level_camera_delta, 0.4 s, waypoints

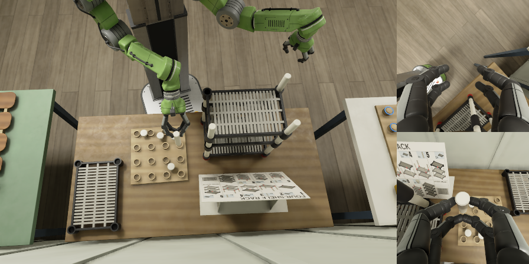R -68 959 338, 8 75 -65, -99 0 -12, 18, tips 19 -17 145, 18 17 145, -18 4 143, -18 -6 143. L 459 950 720, 18 96 20, 74 0 -67, 52, tips 18 34 147, 18 -34 146, -18 -34 146, -18 34 147. Base. Camera 1266, 2 94 33, 100 -2 0

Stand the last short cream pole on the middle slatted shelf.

R540430570500499500485t500524489i500464479m500473483r500527483 L500500500500500500501t500500499i500500500m500500500r500500500 B500500500
